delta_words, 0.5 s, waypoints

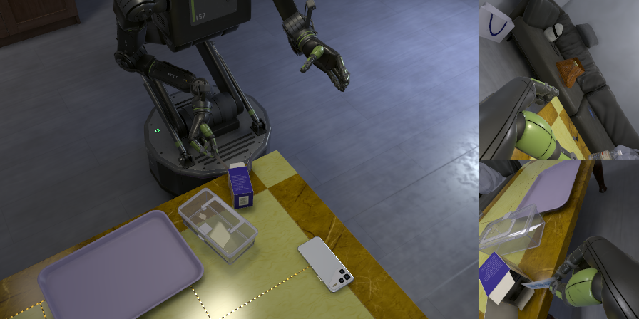R -82 1157 1026, 62 46 -64, -77 19 -60, 0, tips 15 43 124, 16 53 125, 7 45 63, -10 43 56, -22 42 51. L 229 852 1039, -21 3 -98, -96 -19 20, 96, tips 15 12 123, 21 -106 124, 4 -106 125, -13 -107 122, -28 -104 102. Camera 1657, 0 76 65, 100 0 0

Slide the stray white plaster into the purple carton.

R right 18 down 1 away 15 tipnear 10 cw 4 tipleft 7t501513495i502487495m500499500r500499500l500500500 L right 0 tipaway 0
